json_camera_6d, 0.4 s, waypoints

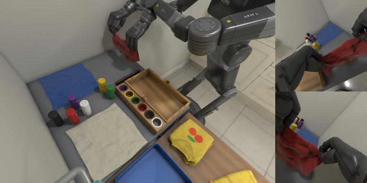R -133 -349 826, -38 75 53, -66 18 -73, 0, tips 15 49 120, 22 59 125, 4 57 124, -12 54 122, -28 56 109. L -30 -243 756, -11 60 80, 77 -46 45, 0, tips 17 -47 122, 17 -60 127, 4 -52 124, -13 -49 122, -27 -51 109. Base. Camera 608, 8 -62 -78
{"right": {"position": [-0.133, -0.349, 0.826], "rotation": [0.645, 0.632, -0.429, -0.660, 0.178, -0.730], "gripper": 0.000, "thumb": [0.015, 0.049, 0.120], "index": [0.022, 0.059, 0.125], "middle": [0.004, 0.057, 0.124], "ring": [-0.012, 0.054, 0.122], "little": [-0.028, 0.056, 0.109]}, "left": {"position": [-0.030, -0.243, 0.756], "rotation": [-0.628, -0.662, 0.410, 0.771, -0.456, 0.445], "gripper": 0.000, "thumb": [0.017, -0.047, 0.122], "index": [0.017, -0.060, 0.127], "middle": [0.004, -0.052, 0.124], "ring": [-0.013, -0.049, 0.122], "little": [-0.027, -0.051, 0.109]}, "base": [0.000, 0.000, 0.000]}

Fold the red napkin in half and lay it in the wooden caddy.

{"right": {"position": [-0.122, -0.354, 0.833], "rotation": [0.645, 0.632, -0.429, -0.660, 0.179, -0.729], "gripper": 0.000, "thumb": [0.019, 0.069, 0.109], "index": [0.020, 0.043, 0.119], "middle": [0.004, 0.050, 0.121], "ring": [-0.012, 0.054, 0.122], "little": [-0.028, 0.056, 0.109]}, "left": {"position": [-0.021, -0.242, 0.768], "rotation": [-0.620, -0.672, 0.404, 0.776, -0.451, 0.440], "gripper": 0.000, "thumb": [0.019, -0.071, 0.109], "index": [0.020, -0.036, 0.117], "middle": [0.005, -0.046, 0.121], "ring": [-0.013, -0.050, 0.122], "little": [-0.027, -0.051, 0.109]}, "base": [0.000, 0.000, 0.000]}
